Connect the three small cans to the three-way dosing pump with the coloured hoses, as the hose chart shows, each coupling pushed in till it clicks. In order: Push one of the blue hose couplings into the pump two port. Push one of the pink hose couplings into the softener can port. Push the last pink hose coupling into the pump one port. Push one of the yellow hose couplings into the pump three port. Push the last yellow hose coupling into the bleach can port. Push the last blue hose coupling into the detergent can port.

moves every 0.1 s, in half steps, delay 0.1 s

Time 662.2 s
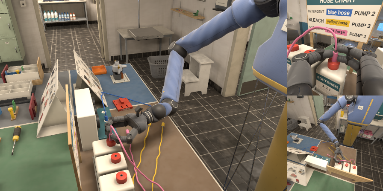C529 R461642430420500439440492579007t500484658i515513660m485515660e555605581

Rt500504497i500498497m500497497
Rt500492500i500510499m500508499
Rt500487501i500514500m500512500
Rt500486502i500514501m500513501
Rt500493501i500507501
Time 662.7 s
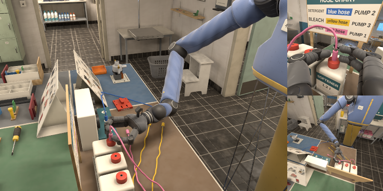C529 R461643430420500439440492579026t500475658i515523660m485523659e555606581

Rm500503500
Rm500499500
hold
R501496497m500499500
hold
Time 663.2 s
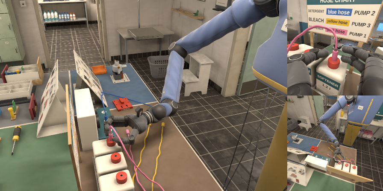C529 R461643430420500439440492579035t500470659i515528660m485528660e555606581

hold
hold
R504496499e496494501
R508494504e498492505
R517492511e505492513
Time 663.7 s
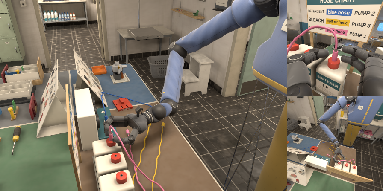C529 R461643430420500439440492579035t500470659i515528660m485528660e555605581

R531490521e513490525
R541484532e519484535
R545480541505496502500e521466552
R541480549512488504500e517438568
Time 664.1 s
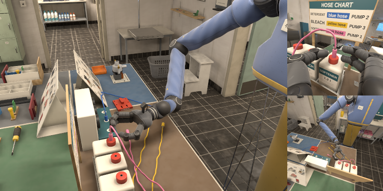C529 R468640436421500439439492579035t500470659i515528660m485528660e557603586

R531482550522478507500
R518488549531468510500
R512494545536462510500
R506498545538462510500
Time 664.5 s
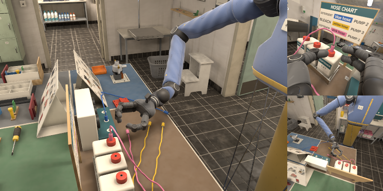C529 R474638446432509427428475565034t500471659i515528660m485528660e560587601

R504500545540462511500
R502502546540460511500
R501504544539460509500
R499506545539462509500
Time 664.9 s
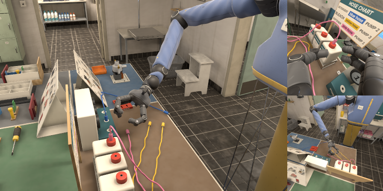C529 R475639456452526416418454533034t500471659i515528660m485528660e561567612

R497506544539462509500
R497506544539462509500e483442506
R498508541539462509500
R496510540539462509500
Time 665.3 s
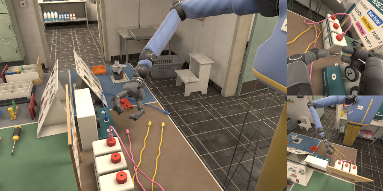C529 R475642465471547416418444497034t500471659i515528660m485528660e560554616

R497512539541462508500
R497512537541462508500
R496512536542462510500
R496514536542462510500
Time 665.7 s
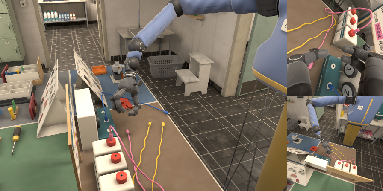C529 R475646474489568427428444459034t500471659i515528660m485528660e554547613

R498516535541462508500
R497520531539462509500e440474452
R496522529540462511500
R496522529542464510500
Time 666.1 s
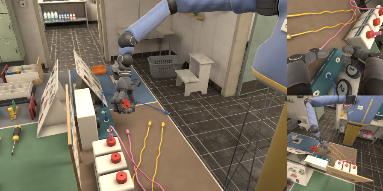C529 R475651482500585447448455428034t500471659i515528660m485528660e544542606

R499526526542464510500
R498528524542462510500
R499532522542462510500
R499534515541464513500
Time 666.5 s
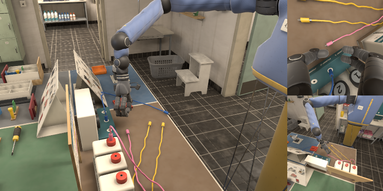C529 R474658489504597474473476407034t500471659i515528660m485528660e532538595

R500534511538468512500
R500534506531474508500e456500439
R501530504519484506500e472506457
R501520502e485506476
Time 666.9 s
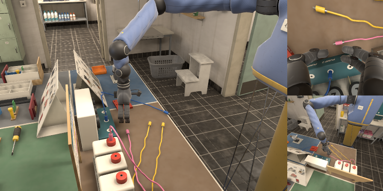C529 R474667493501600497495497400034t500471659i515528660m485528660e522538582

R502510499e493510488
R501502497e498508494
Re499506496
hold
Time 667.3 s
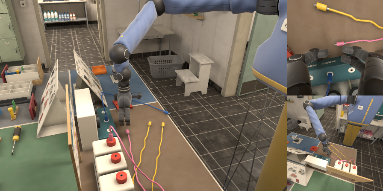C529 R474669493500600500496500400034t500471659i515528660m485528660e521539580

hold
hold
R506512500
R509526501
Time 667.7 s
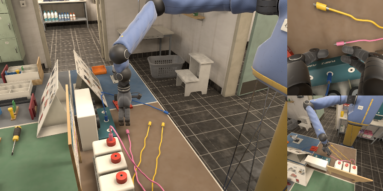C529 R474669493500600500496500400034t500471659i515528660m485528660e520539579

R511540502
R511544502
R511544500
R508536499
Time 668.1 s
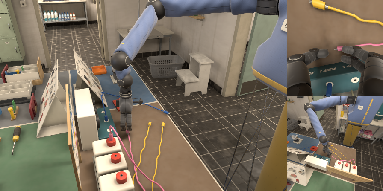C529 R476679493500600500496500400034t500471659i515528660m485528660e521544579

R506528500e497512492
R506520500
R515508501
R532502505
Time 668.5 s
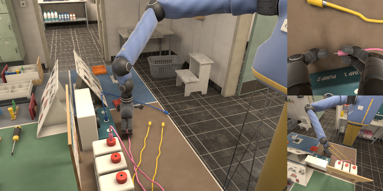C529 R477685493500600500496500400034t500471659i515527660m485527659e520546577

R541502508
R543500508m500501502
R538500505
R529498504
